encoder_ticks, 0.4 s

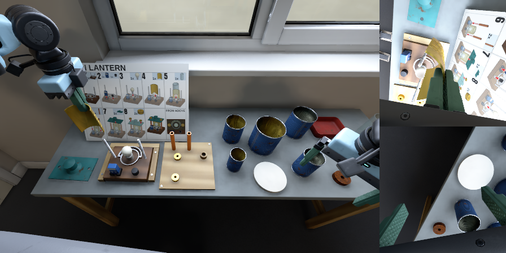R joints 118 69 -89 130 -91 90 -74, 392 -296 205, 1 0 -100, 70 71 1, 110. L joints 138 57 -111 96 100 -84 -47, 529 355 241, 0 1 -100, 99 10 0, 3. Torso joints 384. Base. Head 6 50. Camera 199 8 582, 64 7 -77, 11 -99 0
3387,2831,1032,3527,1017,3068,1205,110,3621,2692,783,3142,3184,1087,1512,3,384,0,0,2048,2118,2616

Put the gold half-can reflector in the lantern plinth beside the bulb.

3388,2830,1033,3528,1018,3069,1207,110,3595,2598,819,3181,3189,1097,1645,0,384,0,0,2048,2118,2616
